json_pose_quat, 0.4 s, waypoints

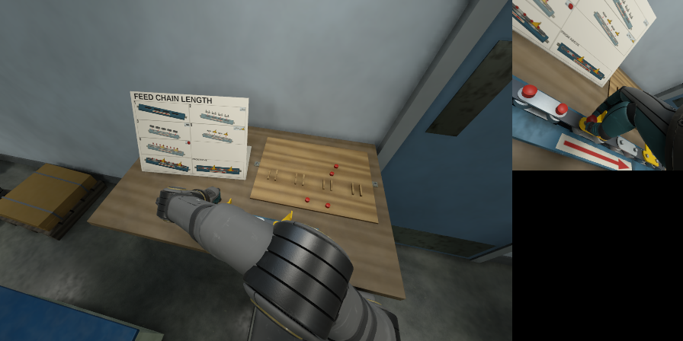R 299 381 935, 0 1 -100, 97 -26 0, 4, tips 13 28 104, 13 52 105, 5 38 53. Base. Head 13 50. Camera 14 177 1503, 62 14 -77, 23 -97 0
{"arm": {"position": [0.299, 0.381, 0.935], "rotation": [0.002, -0.794, -0.608, -0.002], "gripper": 0.004, "thumb": [0.013, 0.028, 0.104], "index": [0.013, 0.052, 0.105], "middle": [0.005, 0.038, 0.053]}, "base": [0.000, 0.000, 0.000], "head": [0.229, 0.877]}

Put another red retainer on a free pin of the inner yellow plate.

{"arm": {"position": [0.300, 0.381, 0.932], "rotation": [0.003, -0.794, -0.608, -0.002], "gripper": 0.000, "thumb": [0.013, 0.035, 0.102], "index": [0.014, 0.045, 0.103]}}
